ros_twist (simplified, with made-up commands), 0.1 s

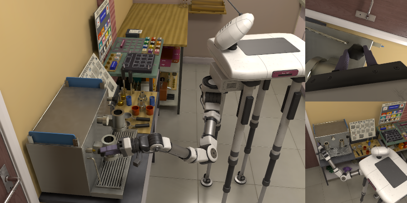R 855 406 291, 99 -2 -13, 13 46 88, 39. Base. Camera 782 1364 1211, -12 -81 -57, -99 15 0

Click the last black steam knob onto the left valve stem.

twist: {linear: {x: 0.035, y: 0.002, z: 0.019}, angular: {x: 0.00, y: 0.00, z: 0.00}}
gripper: {position: 0.030}
cmd_vel: {linear: {x: 0.000, y: 0.000}, angular: {z: 0.00}}
